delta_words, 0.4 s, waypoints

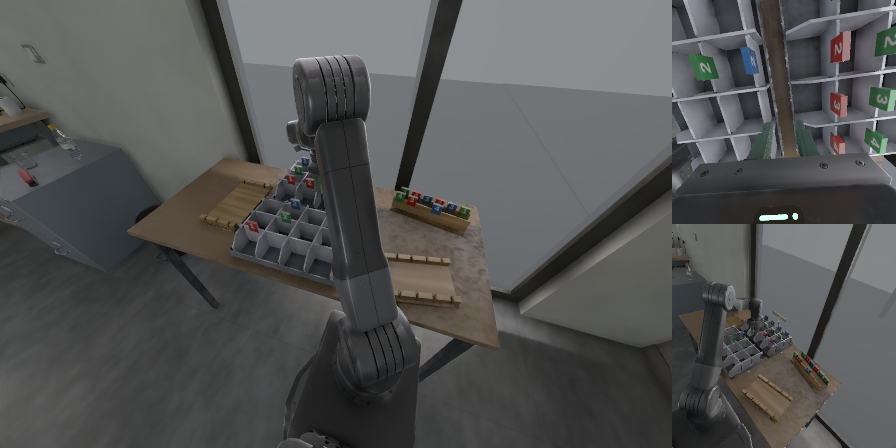R -55 521 694, -2 100 1, 36 0 93, 31. Base. Head 19 46. Camera 690, 0 72 69, 100 0 0

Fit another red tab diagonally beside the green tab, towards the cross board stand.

R right 144 down 11 away 14 cw 4 tipright 1 E500500
